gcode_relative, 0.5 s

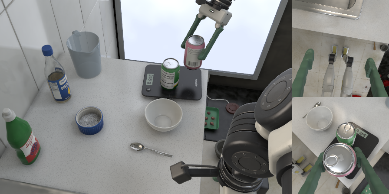R 518 -515 163, 36 44 -82, 77 -64 0, 64. L 430 59 245, 0 0 -100, 0 -100 0, 124. Camera 530 294 821, 13 -65 -75, -98 -18 -1

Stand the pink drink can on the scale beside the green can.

T1 G91 G1 X16.8 Y-9.2 Z-50.1 A0.0 B0.0 C0.0 S58.5
T2 G91 G1 X0.0 Y-0.1 Z0.0
